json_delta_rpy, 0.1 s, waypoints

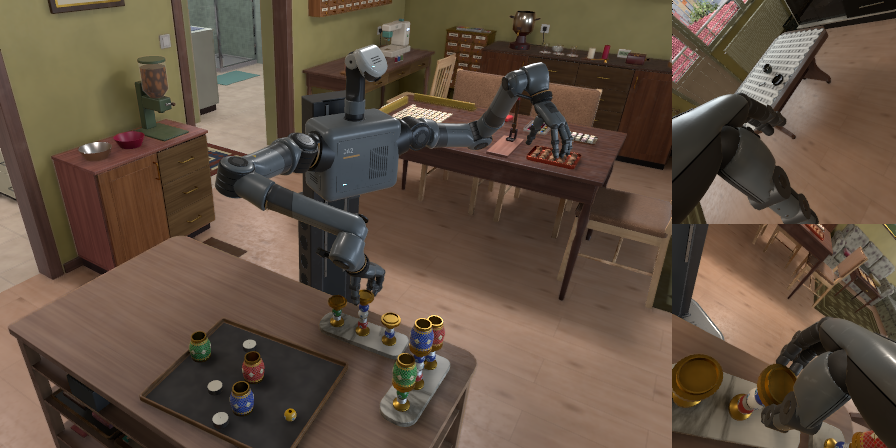R 468 -204 148, 0 0 -100, -33 95 0, 47, tips 17 13 124, 26 77 125, 6 77 125, -13 42 57. L 423 462 448, 0 0 -100, -100 0 0, 96, tips 17 13 122, 29 -106 123, 6 -107 125, -18 -107 121. Camera 1441 -857 1020, -76 43 -49, 49 87 2

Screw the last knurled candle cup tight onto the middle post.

{"right": {"position": {"x": -1.0, "y": -0.4, "z": 1.9}, "rotation": {"roll": 0.0, "pitch": 0.0, "yaw": 3.0}, "thumb": {"thumb_x": 0.0, "thumb_y": -1.0, "thumb_z": 0.0}, "index": {"index_x": 0.0, "index_y": 1.0, "index_z": 0.0}, "middle": {"middle_x": 0.0, "middle_y": 1.0, "middle_z": 0.0}, "ring": {"ring_x": 0.2, "ring_y": -0.8, "ring_z": 0.4}}, "left": {"position": {"x": 0.0, "y": -0.2, "z": 0.6}, "rotation": {"roll": 0.0, "pitch": 0.0, "yaw": 0.1}}}
